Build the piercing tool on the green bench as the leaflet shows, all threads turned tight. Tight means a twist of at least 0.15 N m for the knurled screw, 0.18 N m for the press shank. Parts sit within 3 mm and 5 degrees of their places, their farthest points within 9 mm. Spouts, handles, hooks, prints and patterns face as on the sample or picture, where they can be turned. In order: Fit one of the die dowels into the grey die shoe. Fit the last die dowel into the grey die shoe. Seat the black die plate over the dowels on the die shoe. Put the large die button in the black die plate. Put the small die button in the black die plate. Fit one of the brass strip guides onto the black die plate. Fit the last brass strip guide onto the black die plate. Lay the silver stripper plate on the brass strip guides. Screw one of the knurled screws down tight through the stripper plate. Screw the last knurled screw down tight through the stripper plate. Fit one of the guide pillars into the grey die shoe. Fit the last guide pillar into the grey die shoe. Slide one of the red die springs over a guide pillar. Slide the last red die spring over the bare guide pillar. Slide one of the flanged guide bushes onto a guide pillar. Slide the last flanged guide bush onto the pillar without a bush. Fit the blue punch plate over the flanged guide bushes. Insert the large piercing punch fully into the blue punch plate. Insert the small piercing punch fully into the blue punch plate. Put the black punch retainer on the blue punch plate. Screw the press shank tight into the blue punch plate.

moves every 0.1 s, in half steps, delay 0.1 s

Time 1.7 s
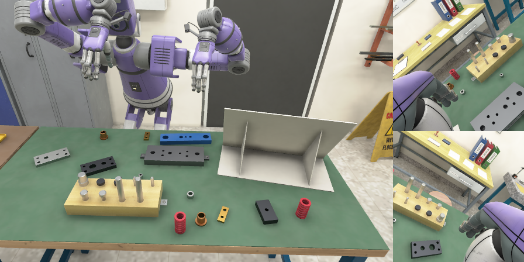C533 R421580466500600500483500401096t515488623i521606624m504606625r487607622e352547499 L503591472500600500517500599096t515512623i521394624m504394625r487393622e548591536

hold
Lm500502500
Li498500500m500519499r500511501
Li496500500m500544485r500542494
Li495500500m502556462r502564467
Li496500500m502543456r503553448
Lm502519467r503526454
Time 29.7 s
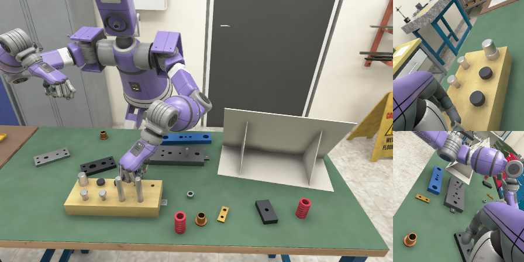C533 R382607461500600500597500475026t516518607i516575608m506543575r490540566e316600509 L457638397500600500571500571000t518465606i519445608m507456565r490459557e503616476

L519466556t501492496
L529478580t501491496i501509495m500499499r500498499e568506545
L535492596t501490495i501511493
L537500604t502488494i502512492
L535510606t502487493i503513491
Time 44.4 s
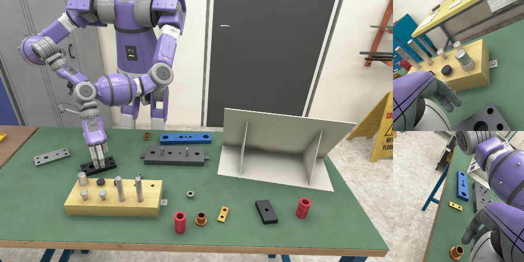C533 R387621491500600500597500475026t516518607i516575608m506543575r490540566e316590548 L417645427500600500451500587077t515499624i524407625m506407625r490460566e464598497

L500530502i500507500m500505500
L498526500t500495500i500506500m500505500
L500522500t500495500i500506500m500505500
L498514500t500495500i500506500m500505500
L500506500t500495500i500506500m500505500
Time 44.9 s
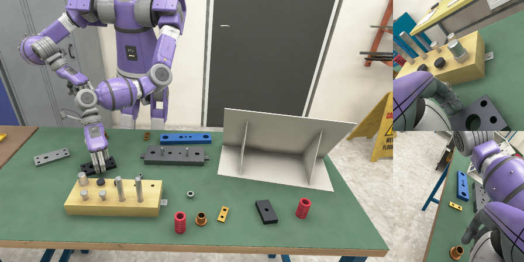C533 R387621491500600500597500475026t516518607i516575608m506543575r490540566e316590548 L417652427500600500451500587058t515490624i524418625m506416625r490460566e463599498

Lt500496500i500500501m500505500
Lt500496500i500499500m500505500
Lt500496500i500499500m500502500
Lt500496500m500500499
Lt500491499i500505500m500505499r500500499
Lt501481497i499511499m500511498r500500497
Lt502472494i499515498m500516496
Lr500500497
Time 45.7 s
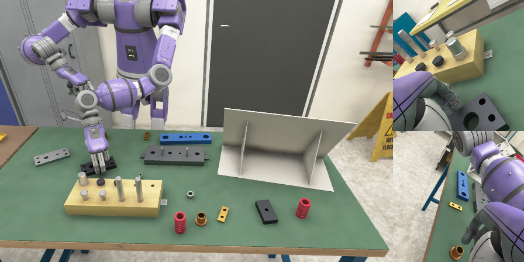C533 R387621491500600500597500475026t516518607i516575608m506543575r490540566e316590548 L417653427500600500451500587050t515484624i524419625m506419625r490460564e463599498

Lt502471493i499515498m499517496r500500497
hold
Lr500500497
Lr500499497
L500496500
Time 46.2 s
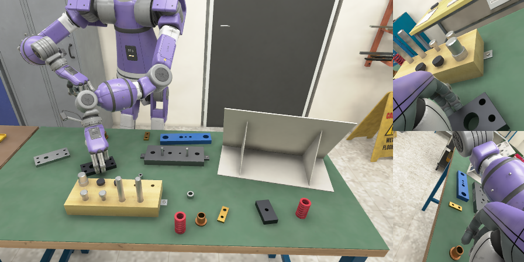C533 R387620491500600500597500475026t516518607i516575608m506543575r490540566e316590548 L417653427500600500451500587049t515484624i524420625m506420625r490459559e463599498

L502480502500502500500
L510462502498506500500m500516496r500499498
L526448504498510500500
L546444510500512500500
L568446519500516500500
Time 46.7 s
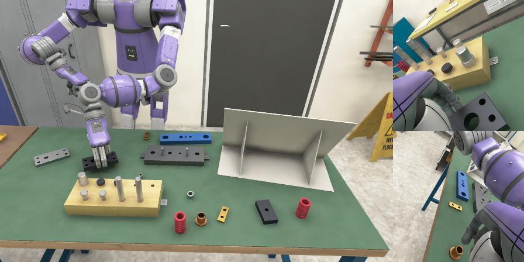C533 R387620491500600500597500475026t516518607i516575608m506543575r490540566e316590548 L424642429500600499458500591049t515484624i524420625m507420625r490458556e472600498

L584454523500518500500e604498511
L592462525502520500500e612492517
L594466525502520500500e608488523
L598472525502520500500e610484533
L598476525500520500500e608478539
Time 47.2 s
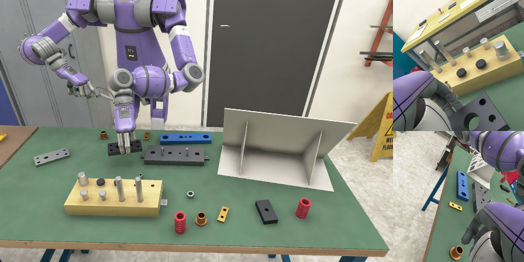C533 R387620491500600500597500475026t516518607i516575608m506543575r490540566e316590548 L449634436500600500475500597049t515484624i524420625m507420625r490458556e501598504

R500500500 L598480525500518500500e604472543
L600484527500518500500e602464549
L600486525500520500500e597454555
L594490523500520500500e587448557
L584500523502516500500e574450551
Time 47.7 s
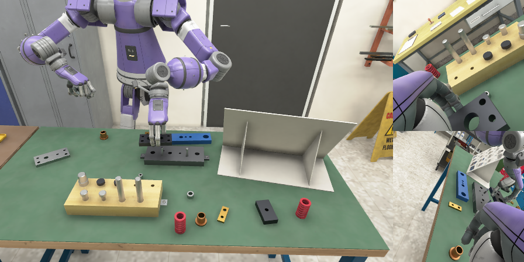C533 R387620491500600500597500475026t516518607i516575608m506543575r490540566e316590548 L472631442500600499491501600049t515484624i524420625m507420625r490458556e527588517

L570506519502512500500e556454543
L544514512500510500500
L528518506
L512518504502502500500
hold
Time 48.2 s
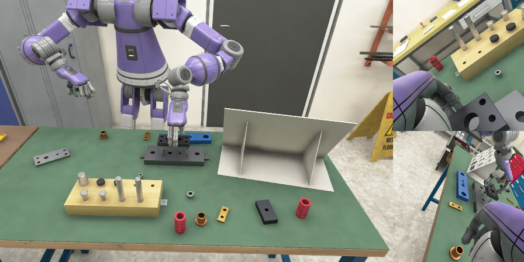C533 R387621491500600500597500475026t516518607i516575608m506543575r490540566e316590548 L484635445500600500499500600049t515484624i524420625m507420625r490458556e535581525

hold
hold
L498502500498502498500
L498508500
L500510502500502498500
L500506502
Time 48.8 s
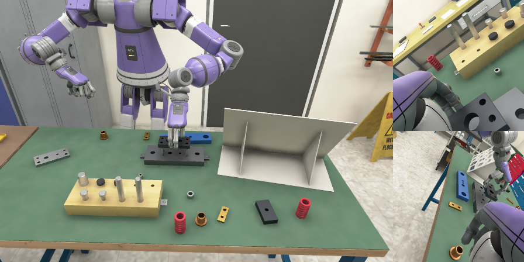C533 R387621491500600500597500475026t516518607i516575608m506543575r490540566e316590548 L484637445501600500500500600049t515484624i524420625m507420625r490458556e535582525

L500508500
L498510500
hold
hold
L500500500
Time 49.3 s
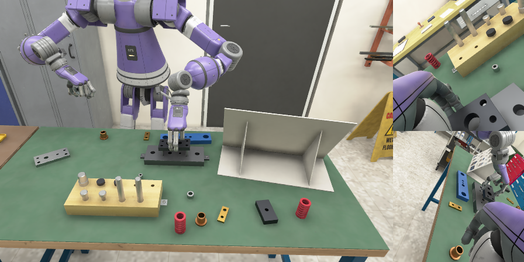C533 R387621491500600500597500475026t516518607i516575608m506543575r490540566e316590548 L484639445501600500501500600049t515484624i524420625m506420625r490458556e535583525

hold
hold
L500500500
L500506500
L498512500
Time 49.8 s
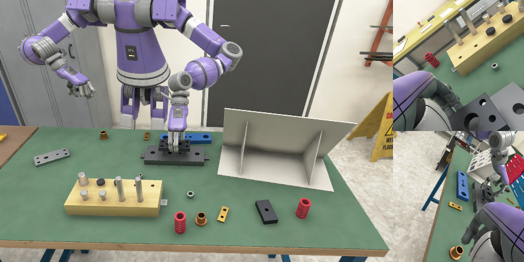C533 R387621491500600500597500475026t516518607i516575608m506543575r490540566e316590548 L484640445501600500501500600049t515484624i524420625m506420625r490458556e534584525

L498512500
hold
hold
hold
L498504500
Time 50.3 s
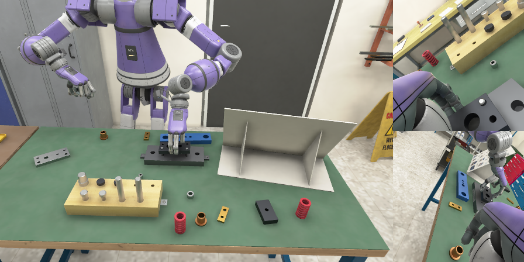C533 R387621491500600500597500475026t516518607i516575608m506543575r490540566e316590548 L484642445501600500500500600049t515484624i524420625m506421625r490458556e534585525

L498510502
L498516502
L500522502
L500524502
L500528502t503470493m500513498r500499499
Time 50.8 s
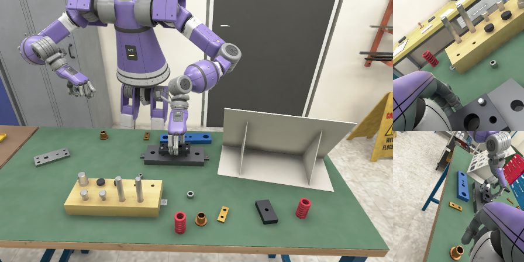C533 R387621491500600500597500475026t516518607i516575608m506543575r490540566e316590548 L484643444501600498500502600049t515486624i523422625m506422624r490458556e534585525

L500530504
L502528504
hold
hold
L502516504t501476496i499510499m500510499
L502500504t500492500i500503500m500503500
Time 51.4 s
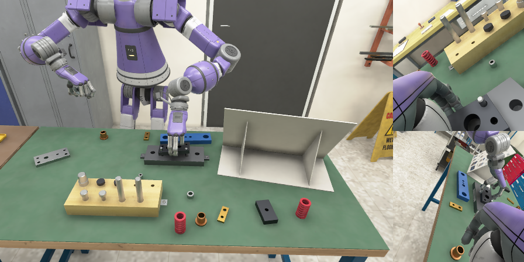C533 R387621491500600500597500475026t516518607i516575608m506543575r490540566e316590548 L483644444501600498501502600049t515486624i523422625m507422624r490457555e533586525

L502488502t500501500i500499500m500500499
L500476502t500502500m500499500
L500464502t500502500i500499500m500499500
L502464502t500502500i500498500m500498500
L502482502t500503500i500497500r500502504
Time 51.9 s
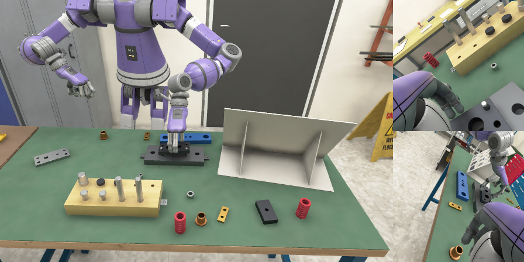C533 R387620491500600500597500475026t516518607i516575608m506543575r490540566e316590548 L483639445501600500501500600053t515488625i523420625m507420624r490457555e535583525

Lt500501500m500498501r500501505
Lr500501506
Lr500501506
L502500500t500497500i500503500m500503500r500502506
L510500496t500491500i500508500m500508500r500501504
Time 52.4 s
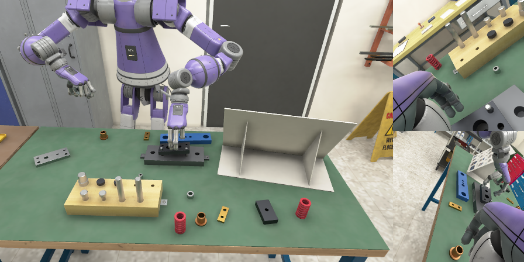C533 R387620491500600500597500475026t516518607i516575608m506543575r490540566e316590548 L484637445501600500501500600057t515490625i524418625m507418625r490459563e535583525

L520500494t500488500i500512500m500512500
L526500494t500489500i500512500m500512500
L528500494t500489500i500511500m500512500
L528500492500500502500t500490500i500510500
L526500492t500490500i500504500m500505500
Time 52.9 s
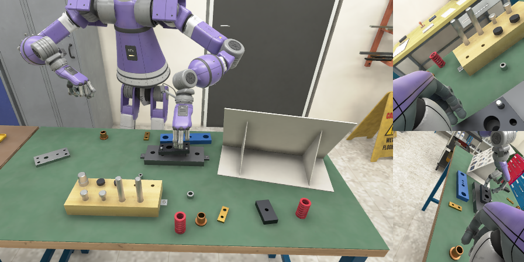C533 R387620491500600500597500475026t516518607i516575608m506543575r490540566e316590548 L489637443501600500501500600027t515475625i524433625m507434625r490460566e537580526

L528500494t500496500i500504500m500504500
L526500494t500500499i500501500m500501499
L516506496t500494498i500505499m499505498r500500499
L506514498t500498500i500501500m500501500r500500501
L500518502t500494499i500502500m500502500r500500499
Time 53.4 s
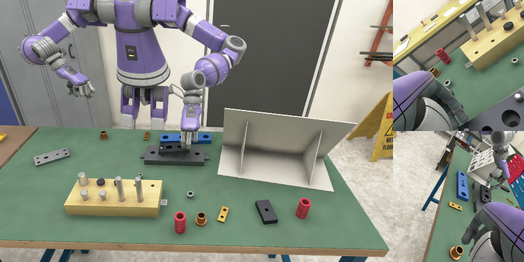C533 R387620491500600500597500475026t516518607i516575608m506543575r490540566e316590548 L495638442500600500501500600011t515466624i524440625m506440624r490460566e538578527

L498518502t501489496i499505498m500505498r500500497
L500522504t500501500i500499500m500498501r501500500
L500528504i500498501r500500501
L500530504i501495502m500494503
L500528504i501496502m500494503
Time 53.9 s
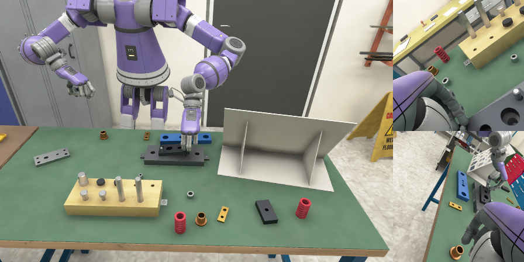C533 R387621491500600500597500475026t516518607i516575608m506543575r490540566e316590548 L495641442500600499501501600007t516464623i523441625m506442624r490460565e538580528

L500526502t499504502m500495503
L500524502t499504501i501497501e498504498
Lt499504501
L500522504t500504501i500497501
Lm501498501
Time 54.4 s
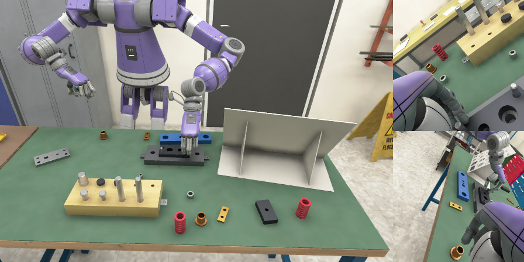C533 R387621491500600500597500475026t516518607i516575608m506543575r490540566e316590548 L495643442500600499501501600012t515466624i524440625m506439625r490460566e538580527

L500522504
Lt500508502i501493501m501494501
L500512502t500509502i501492501
L500500500t500510502m500494501
L500480500i500493501m500495501
L500460500i500501499m500499500
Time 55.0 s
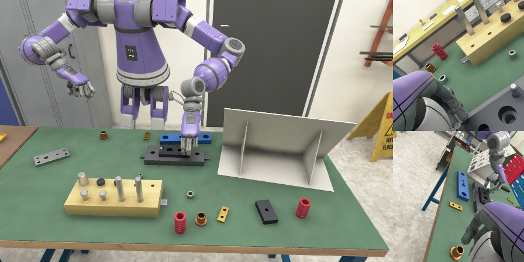C533 R387621491500600500597500475026t516518607i516575608m506543575r490540566e316590548 L495642442500600500501500600026t515474626i524432626m507433626r490460566e538579527

L500448500t500498499i499504499m500502499
L500454502t501496499m500504499
L500470500t500496499
L500490500i500501500
hold
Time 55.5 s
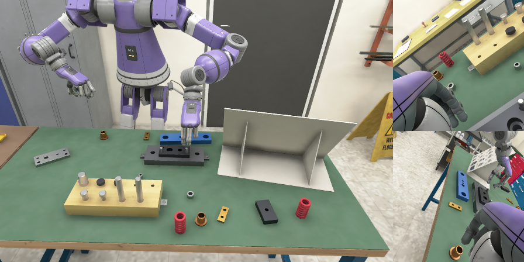C533 R387620491500600500597500475026t516518607i516575608m506543575r490540566e316590548 L495633442500600500501500600021t515472625i523436625m507436625r490460566e540575527

Lt500499500
hold
Lt500504501i500494502m499503498
Lt500516502i498480503m498515486
Lt500531501i496467501m499519468
Lt501536498i493466497m500516458
Lt500527496i494477495m501506465
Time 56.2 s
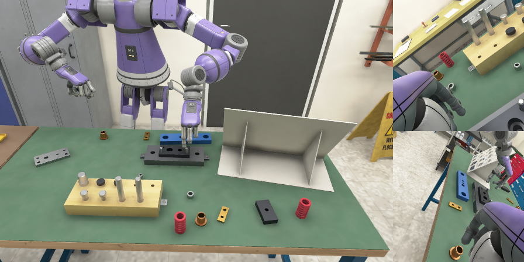C533 R387620491500600500597500475026t516518607i516575608m506543575r490540566e316590548 L495633442500600500501500600045t515492627i521410628m505454603r490460566e540575527

Li495490496m501500481
Lm501500493
Li499497499m500500497
hold
hold
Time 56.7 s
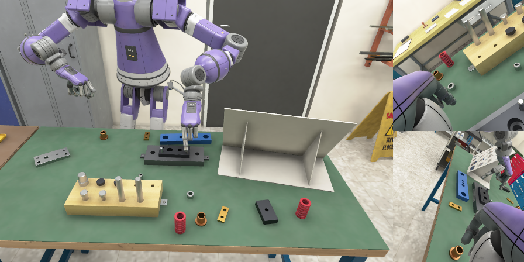C533 R387620491500600500597500475026t516518607i516575608m506543575r490540566e316590548 L495633442500600500501500600071t515512623i515396624m506456575r490460566e540575527

hold
B502500500
B511502500
B526505500
B541507500
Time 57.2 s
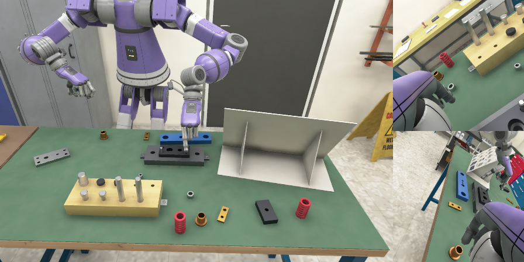C533 R387620487500600499597500475026t516518607i516575608m506543575r490540566e316590543 L495632438500600499501501600072t515512623i515394624m506456574r490460566e540575522

B551509500
B554509500
B551509500
B541507500
B527505500
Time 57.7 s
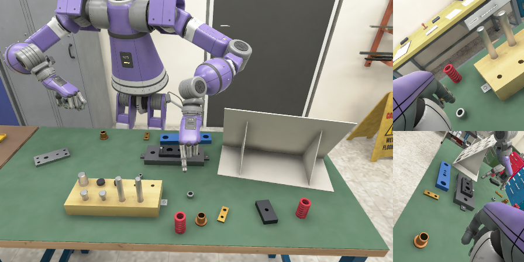C533 R387621461500600500597500475026t516518607i516575608m506543575r490540566e316590516 L495633412500600500501500600072t515512623i515394624m506456574r490460566e540575496

hold
hold
hold
hold
hold
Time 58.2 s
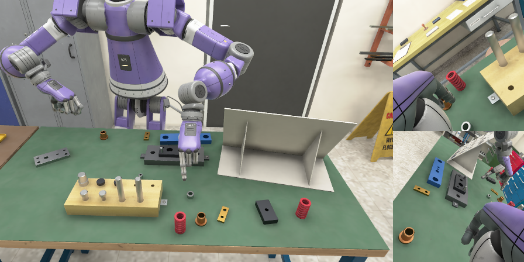C533 R387620458500600500597500475026t516518607i516575608m506543575r490540566e316590514 L495632409500600500501500600072t515512623i515394624m506456574r490460566e540575493

hold
hold
hold
hold
hold
